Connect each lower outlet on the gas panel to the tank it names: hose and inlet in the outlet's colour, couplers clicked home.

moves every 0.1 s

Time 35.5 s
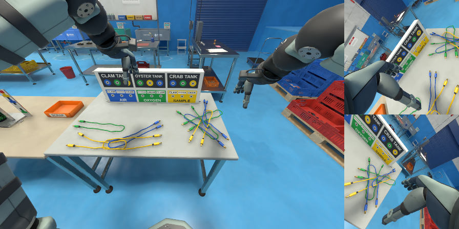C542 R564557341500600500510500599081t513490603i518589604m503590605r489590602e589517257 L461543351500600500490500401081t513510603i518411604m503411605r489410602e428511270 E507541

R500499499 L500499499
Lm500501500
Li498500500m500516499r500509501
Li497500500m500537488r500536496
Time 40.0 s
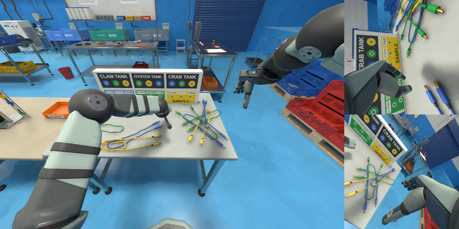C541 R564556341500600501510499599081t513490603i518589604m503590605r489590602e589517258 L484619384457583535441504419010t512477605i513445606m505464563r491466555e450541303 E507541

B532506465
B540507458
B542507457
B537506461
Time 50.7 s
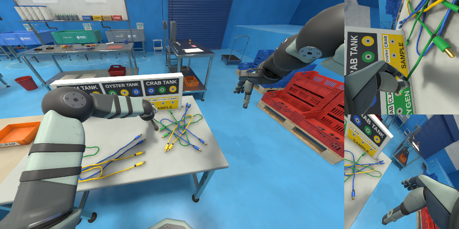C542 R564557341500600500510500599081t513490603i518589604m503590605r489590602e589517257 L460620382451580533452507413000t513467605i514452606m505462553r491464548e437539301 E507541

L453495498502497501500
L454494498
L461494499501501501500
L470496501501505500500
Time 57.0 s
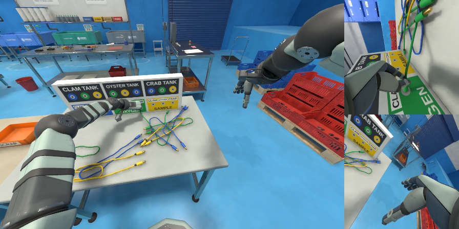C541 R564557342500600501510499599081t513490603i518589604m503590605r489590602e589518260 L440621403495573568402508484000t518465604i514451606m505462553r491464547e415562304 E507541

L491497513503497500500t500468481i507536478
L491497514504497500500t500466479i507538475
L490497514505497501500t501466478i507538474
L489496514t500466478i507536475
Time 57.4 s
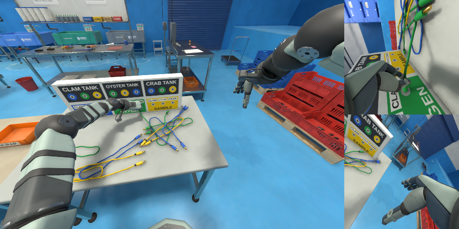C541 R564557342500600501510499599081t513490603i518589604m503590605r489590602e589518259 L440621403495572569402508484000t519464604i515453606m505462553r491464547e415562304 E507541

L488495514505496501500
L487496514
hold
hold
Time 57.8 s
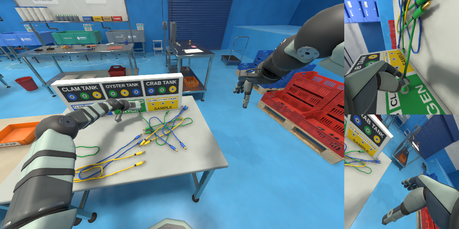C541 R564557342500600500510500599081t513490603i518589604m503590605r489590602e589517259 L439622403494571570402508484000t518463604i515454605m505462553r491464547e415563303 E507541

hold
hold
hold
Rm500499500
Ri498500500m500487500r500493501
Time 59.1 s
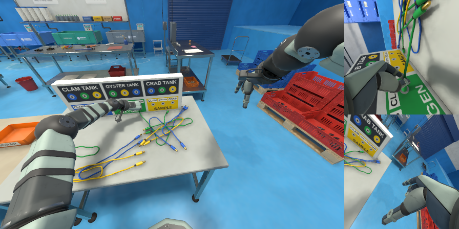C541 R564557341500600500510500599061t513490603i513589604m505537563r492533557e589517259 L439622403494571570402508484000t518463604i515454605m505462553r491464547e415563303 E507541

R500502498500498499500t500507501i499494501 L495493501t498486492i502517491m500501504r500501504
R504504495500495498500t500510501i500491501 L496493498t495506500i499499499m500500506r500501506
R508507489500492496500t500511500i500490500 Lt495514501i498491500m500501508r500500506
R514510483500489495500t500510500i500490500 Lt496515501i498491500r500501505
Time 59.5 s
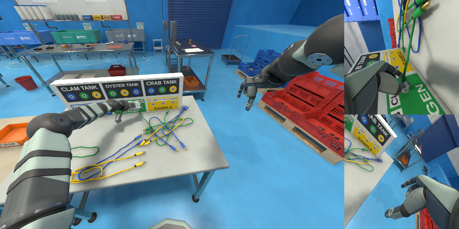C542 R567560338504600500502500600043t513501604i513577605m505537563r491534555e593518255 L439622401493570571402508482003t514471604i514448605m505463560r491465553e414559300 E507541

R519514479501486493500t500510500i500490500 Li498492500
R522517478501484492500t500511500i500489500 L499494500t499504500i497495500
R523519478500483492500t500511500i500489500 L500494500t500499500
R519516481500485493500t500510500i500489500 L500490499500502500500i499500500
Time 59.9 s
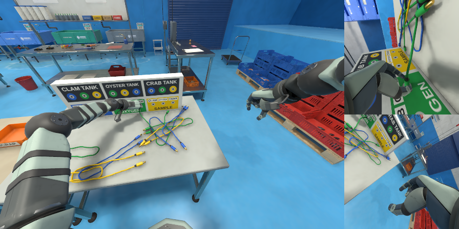C542 R577567330515599504478500598024t513514605i513564605m505537563r491534555e604524247 L439619402492569572402508482013t512478604i512441605m505464562r491466555e414558301 E507541

R515513484501487495500t500509500i500490500 L500484497500506500500i500502500
R510508488501491496500t500508500i500496500 L502480494499510500500i500503500
R507504492501495497500t500503500i500496500 L507480490498514500500
R503502496500498499500t500499500i500499500 L512482485498519501500i500502500
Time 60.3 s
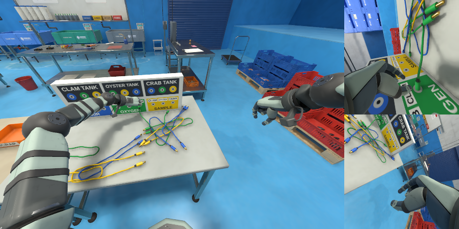C542 R581571326520598507467500594013t513521605i513557605m506537563r491534555e611529242 L441611400505571571400508498011t513477604i512444605m505464562r491466555e413557300 E507541

R501500498t500508498i501490498m500500499r500500499 L518487480498523501500
Rt500501500i500499500m499500500r500499500 L523492475498525501500
Rt500507499i500495499r501500500 L525497472498526501500
Rt500498501i499504501r500500501 L527499470498526501500
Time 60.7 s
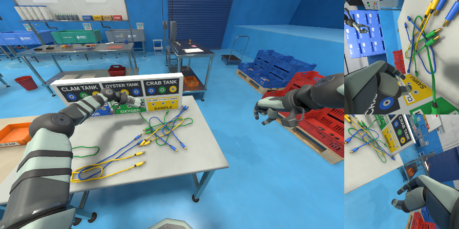C542 R581571326519598507467500594006t513526604i513552605m505537562r492534555e611530242 L452609389528573562406507534010t513477604i512444605m505464562r491466555e415560301 E507541

L528501469497526502500
L528501470498526502500
L529503470498526502500e513509507
L528504470498526502500
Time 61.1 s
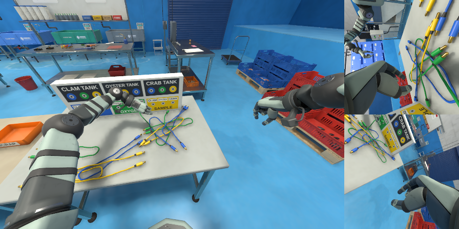C542 R581571326519598507467500594010t513523605i513555605m505537563r492534556e611530242 L465610377547576545426506567010t513477604i512444605m505464562r491466555e419563304 E507541

L529505470498526503500
L529506471499526503500
L530506471499526502500
L529505471499526502500
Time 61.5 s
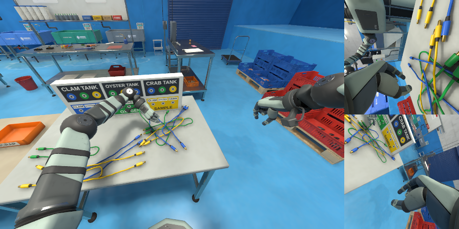C542 R581571326519598507467500594010t513523605i513555605m505537563r492534556e611530242 L478613364558578524456506590010t513477604i512444605m505464562r491466555e427565307 E507541

L529505470499526503500
L529506470500526503500
L529506471500526503500
L530506471500526503500
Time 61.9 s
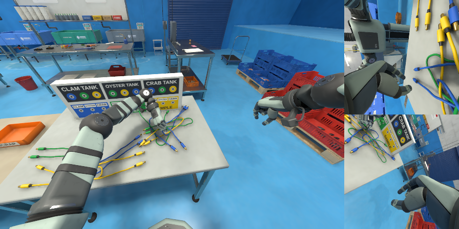C542 R581570326519598507467500594010t513523605i513555605m505537563r491534556e611530242 L491616352559581500493505600010t513477604i512444605m505464562r491466555e438567310 E507541

L530506471501526503500
L529506471501526503500
L528505472501525503500
L524504475501521502500
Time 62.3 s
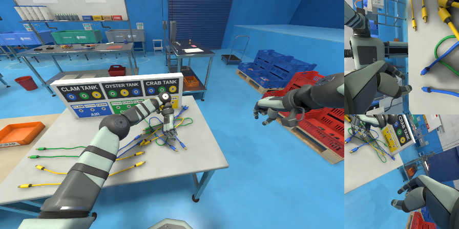C542 R581571326519598507467500594010t513523605i513555605m505537563r492534556e610529242 L504618340552583480530504595010t513477604i512444605m505464562r491466555e452568311 E507541

L520504480501517502500e527500497
L513503486500512501500e520498497
L507501491500507500500e512500498
L502500494500504500500
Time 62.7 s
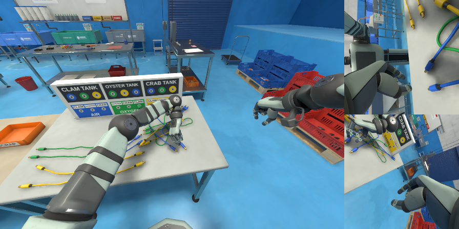C542 R581571326519598507467500594010t513523605i513555605m505537563r492534556e610530242 L509620335547584473545504589010t513477604i512444605m505464562r491466555e460568310 E507541

hold
hold
L499499499
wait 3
R498499498 L497500499
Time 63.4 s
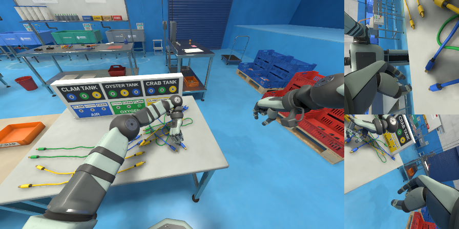C542 R581571326519598507467500594010t513523605i513555605m505537563r492534556e610530242 L510620334547584472546504589010t513477604i512444605m505464562r491466555e461568310 E507541

R498498498
hold
hold
hold
B500504497
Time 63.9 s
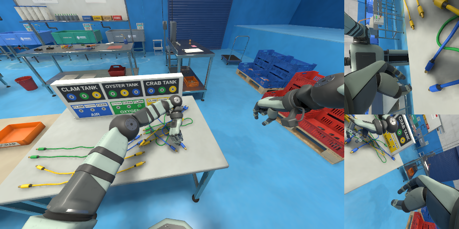C542 R581571325519598507467500594010t513523605i513555605m505537563r492534556e610529241 L509620334547584472546504589010t513477604i512444605m505464562r491466555e460568310 E507541

B500515489
B501530477
R494498499 B503544466
B504554458
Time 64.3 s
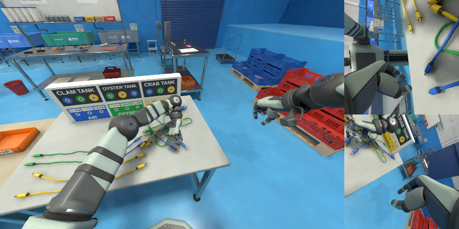C542 R580571326519598507467500594010t513523605i513555605m505537563r492534556e608529242 L508620335547584472546504589010t513477604i512444605m505464562r491466555e458568310 E507541

B504559455
B503557455
B503550460
B502539469
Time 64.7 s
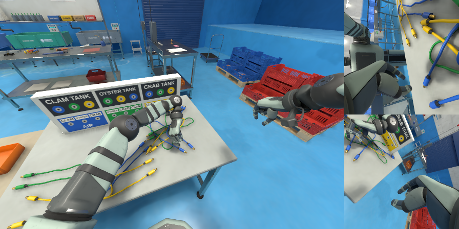C542 R581570325520598507467500594010t513523605i513555605m505537563r492534556e612530242 L510620335547583472546504589010t513477604i512444605m505464562r491466555e462568310 E507541

B501525480
hold
hold
hold
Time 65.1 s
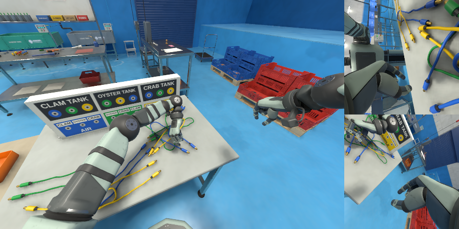C542 R581570325520598507467500594010t513523605i513555605m505537563r492534556e611530241 L510620334547584472546504589010t513477604i512444605m505464562r491466555e462568310 E507541

hold
hold
hold
hold
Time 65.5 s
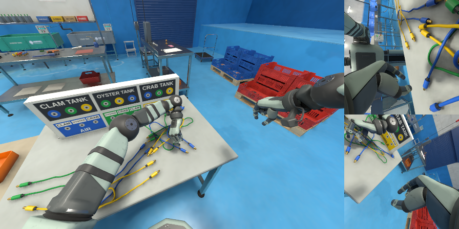C542 R581570325519598507467500594010t513523605i513555605m505537563r492534556e611529242 L509620335547584472546504589010t513477604i512444605m505464562r491466555e461568310 E507541

hold
hold
R499499499
L497499499
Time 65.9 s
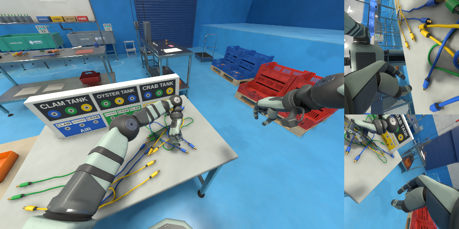C542 R581571325519598507467500594010t513523605i513555605m505537563r491534556e610529242 L509620334547584472546504589010t513477604i512444605m505464562r491466555e460568310 E507541

L497500500
L497502500
L498506500
L497508500
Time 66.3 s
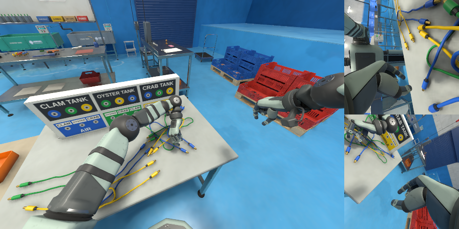C542 R581570325519598507467500594010t513523605i513555605m505537563r492534556e610529242 L509621335547584472546504589010t513477604i512444605m505464562r491466555e461569310 E507541

L498510500
L498510500501499500500
L498508499
L498505498
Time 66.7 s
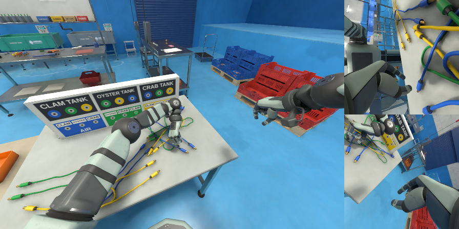C542 R581571325519598507467500594010t513523605i513555605m505537563r492534556e610529242 L508625335547584473545504589010t513477604i512444605m505464562r491466555e461571310 E507541

L499502498
hold
hold
L499502499
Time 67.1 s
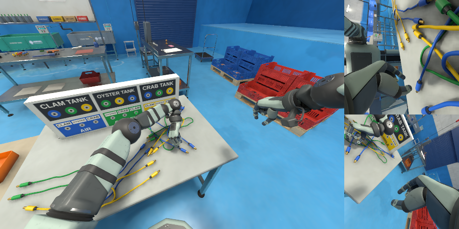C542 R581571325519598507467500594010t513523605i513555605m505537563r492534556e610529242 L508626335547584473545503589010t513477604i512444605m505464562r491466555e461572310 E507541

L500506499500499501500
L500511500501498501500
L501515500501497501500
L501516499501498501500
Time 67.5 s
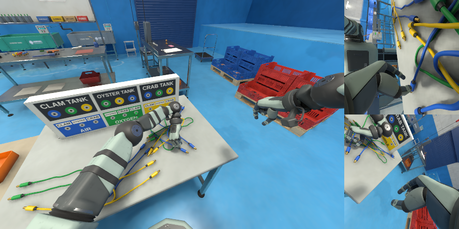C542 R581571325519598507467500594010t513523605i513555605m505537563r491534556e610529242 L509631336547585475542504591010t513477604i512444605m505464562r491466555e462575310 E507541

L500515499
L499513499
L499509499
L499506498
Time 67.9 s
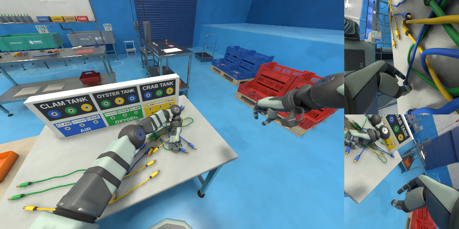C542 R581571325519598507467500594010t513523605i513555605m505537563r492534556e610529242 L509637336546585475542503591010t513477604i512444605m505464562r491466555e464579309 E507541

L498503498
hold
hold
hold
L499500499
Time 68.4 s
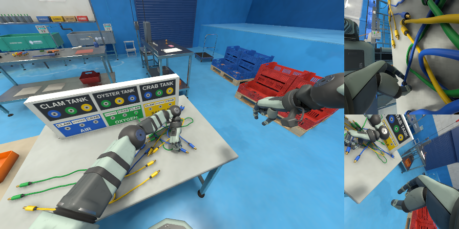C542 R581571325519598507467500594010t513523605i513555605m505537563r491534556e610529242 L509637336546585475542503591010t513477604i512444605m505464562r491466555e464580309 E507541

L499501499
L499502498
L499503498
L499499498
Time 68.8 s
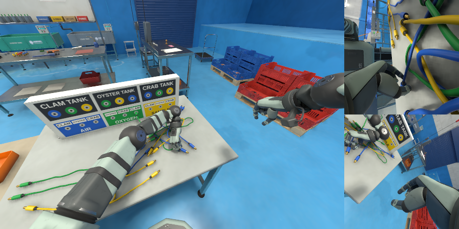C542 R581570325519598507467500594010t513523605i513555605m505537563r492534556e610529242 L509638337547585476542503591010t511476604i512444605m505464562r491466555e465580309 E507541

hold
Lt501501501
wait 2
Lt501501500
Lt500497500i500503500
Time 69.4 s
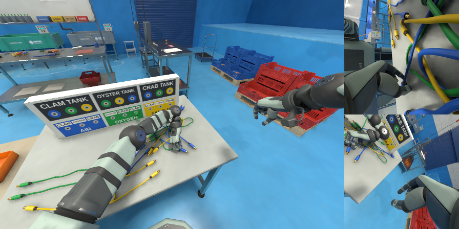C542 R581570325519598507467500594010t513523605i513555605m505537563r491534556e610529242 L509638336546585476542503591010t512477605i512444605m505464562r491466555e465580309 E507541

Lt501494500i501506500
hold
Lt501494500i501506500
Lt501494500i501506500
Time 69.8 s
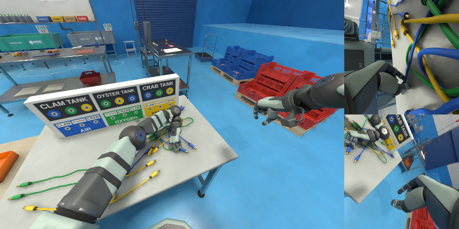C542 R581571325519598507467500594010t513523605i513555605m505537563r492534556e610529242 L509638336546585476542503591001t512471605i513451606m505464562r491466555e465580309 E507541

Lt500494500i500506500
hold
Lt501492497i501508497
Lt502481493i503519493m500500498r500500498
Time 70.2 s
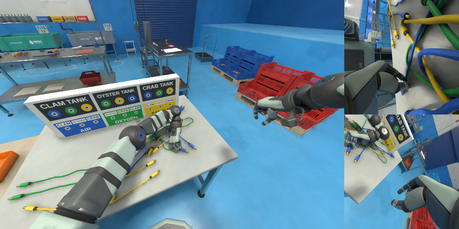C542 R581571325519598507467500594010t513523605i513555605m505537563r492534556e610529242 L509638336546585476542503591000t512469605i514453606m505464562r491466555e465580309 E507541

Lt502480493m500500497
Lt502486496i502514495r500500498
Lt502485495i500516494m500500497r500500498
Lt502483493i500518492r500500498
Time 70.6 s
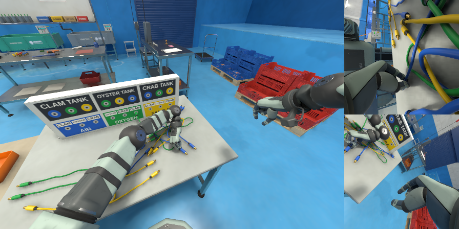C542 R581571326519598507467500594010t513523605i513555605m505537563r491534556e610529242 L509637336546585475542503591000t511467605i516455606m505464558r491466552e465580309 E507541

Lt503480492i501520491m500500497r500500498
Lt503479492i502521491r500500498
Lt503486495i502514494m500500497r500500498
Lt503487496i502513495r500499498
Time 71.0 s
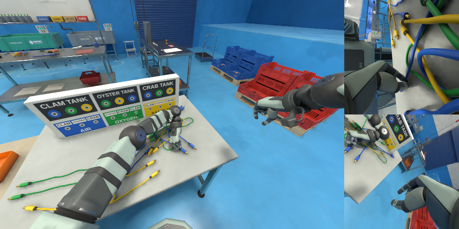C542 R581571325519598507467500594010t513523605i513555605m505537563r491534556e610529242 L509638336546585475542503591000t510467605i514455606m506464555r491466550e465580309 E507541

Lm500500498r500499498
Lt503490497i502510497m500499500r500500499
Lt502500499i500500499m500500504r500501503
Lt502509499i499491499m500499506r500502505
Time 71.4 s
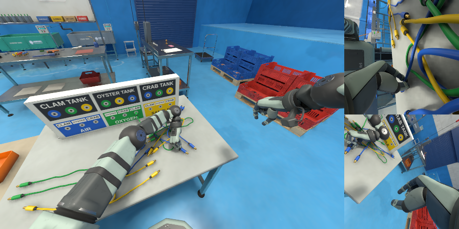C542 R581570325519598507467500594010t513523605i513555605m505537563r492534556e610529242 L509638336546585475542503591000t511470605i514454606m506463556r491466550e465580309 E507541

Lt502509499i498487500m500499506r500501505
Lt502509499i499488498m500500505r500500504
Lt501505500i500493499
Li500499499
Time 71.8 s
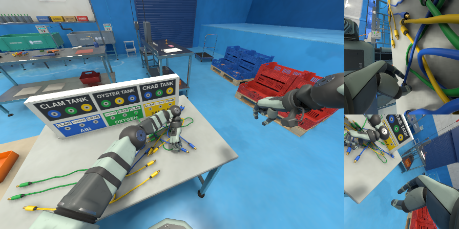C542 R581570325519598507467500594010t513523605i513555605m505537563r492534556e610529242 L509638336546585475542503591013t513478604i513443605m506463562r491467555e465580309 E507541

Li500501500
L499498499500499500500
L500497499500499501500t500500501i500498500
L500497499t500496500i500502500
Lt500495500i500503501
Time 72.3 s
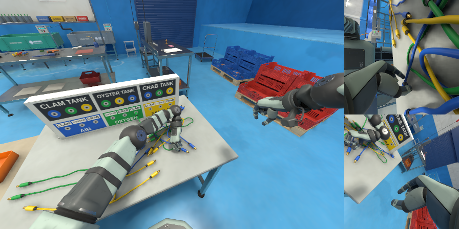C542 R581571325519598507467500594010t513523605i513555605m505537563r492534556e610529242 L509637337546586476541504591011t513477605i513443605m506463562r491467555e465580309 E507541

Lt500494500
L498499498t500495500i500504500
Lt500495500i501507500
Lt500495500
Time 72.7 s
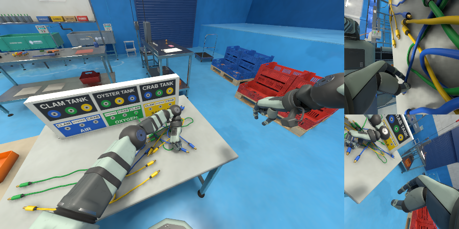C542 R581570325519598507467500594010t513523605i513555605m505537563r492534556e610529242 L509637336546586476541504591002t513470605i513449606m506463562r491467555e465580309 E507541

Lt500495500i501506500
Lt500495500i501507500
Lt500494497i501508497m500500499
Lt501483494i502518493m500500497r500500498
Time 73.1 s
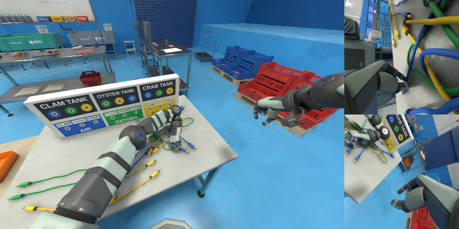C542 R581570325519598507467500594010t513523605i513555605m505537563r492534556e610529242 L509637336546586476541504591000t513469605i513452606m506463562r491467555e465580309 E507541

Lt502475489i504525488
Lm500500497r500500497
Li505524489m500500497
Lr500500498
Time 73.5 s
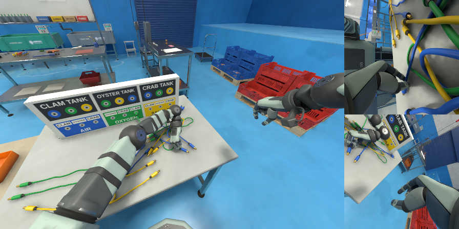C542 R581571325519598507467500594010t513523605i513555605m505537563r492534556e610529242 L509637336546586476541504591000t513468605i513453606m506463558r491467552e465580309 E507541

Lm500500497r500500498
hold
Rt500502500i500499500m501500500 Lt503476489i505524488m500500497r500500498
Rt500506500i500496500 L499497498
Rt500506500i500495500 L499495498t503475489i505525488m500500498r500499498
Rt500506500i501495500 L499490500500499499500
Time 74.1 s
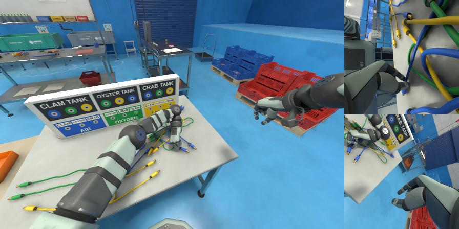C542 R581571325519598507467500594005t513527605i513552606m506537563r492534556e610529242 L509636336546586476541504591000t513468605i513453606m506463554r491466549e465579309 E507541

Rt500506500i501495500 L499485502499498497500
Rt500506500i501495500 L500479505499494495500
Rt499506500i500495500 L501476508498491493500m500499499r500499499
Rt500505500i501495500 L501473512497486490500
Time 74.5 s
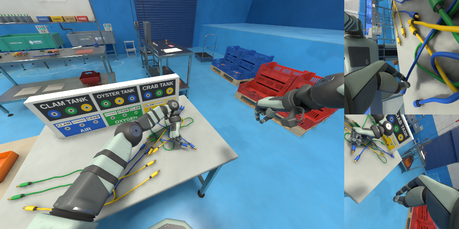C542 R581571325519598507467500594000t513534605i514546606m506537563r492534556e610529242 L510628339553582478534503594000t513468605i513453606m506463553r491465548e461576310 E507541

Rt500505499i500496499 L500472515498482488500
Rt501513495i502487495m500500498r500500498 L498473516499479487500
Rt502516494i503484494m500500497 L496475515500477487500
Rt501509497i502491497r500500497 L495476514501475488500
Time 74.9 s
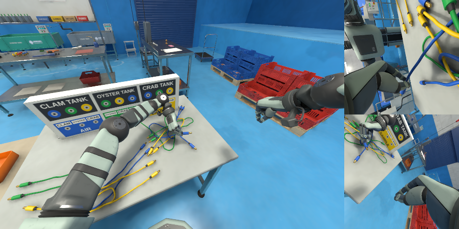C542 R581571325519598507467500594000t512537605i514544606m506537561r492534554e610529241 L510617347571571496505501600000t513468605i513453606m506462553r491465547e448570311 E507541

Rt501504498i501496498m500500497 L494476513501474489500
R497500501500499500500t501502499i501497499m500500497r500500498 L493477512502474490500
R495502505500498500500t501504498i501496499m500500498r500501498 L493477513502474490500
R491505511500496500500 L492477512502474490500
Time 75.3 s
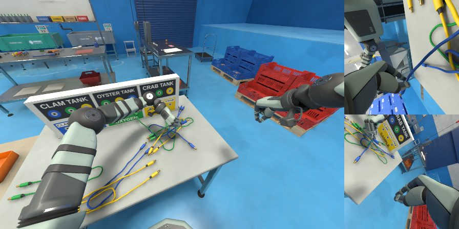C542 R580571327519598507466500594000t512536605i514545606m506537557r492534552e610529243 L508606355576559526467500594000t513468605i513453606m506462553r491465547e434558308 E507541

R486508517500495500500i501495498 L490479510503474491500
R480511525501493501500 L486480508504473492500
R476513531501490501500 L483480505505473494500
R474515535500488501500 L481480503505472496500e476468474
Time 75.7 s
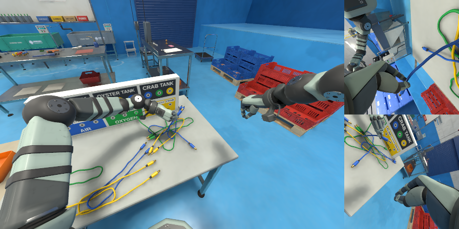C542 R572575337518598509456500590000t512536604i515544605m506537557r491535551e606528251 L502598360566549557434501575000t513468605i513453606m506462553r491465547e424542299 E507541

R473516536501488502500 L480481502505472496500e478472473
R472517537501488502500 L479482501505473497500e482476474
R472516537501489501500i500496499 L480482501505473497500
R472516537501489501500t500504498 L480482502505473497500
